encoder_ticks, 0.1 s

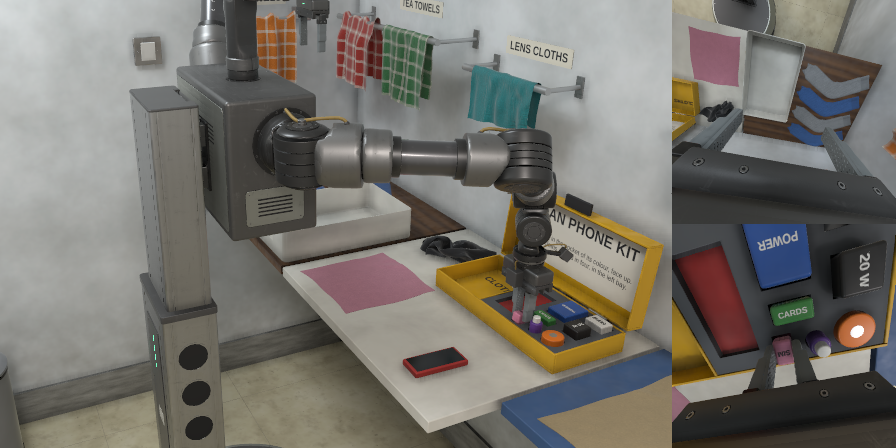R joints 93 32 -124 85 -58 5 -37, 562 -309 847, 0 0 -100, 2 -100 0, 23. L joints -8 147 17 100 -79 55 119, 398 455 1318, 0 0 -100, 0 100 0, 110. Torso joints 770. Base. Camera -403 -1389 1648, 39 83 -39, 90 -43 1
3101,2412,639,3010,1393,2105,1622,23,1963,3716,2242,3184,1147,2676,3397,110,770,0,0,2048

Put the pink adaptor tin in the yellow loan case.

3102,2409,640,3004,1392,2109,1620,18,1963,3715,2241,3184,1147,2676,3397,110,771,0,0,2048
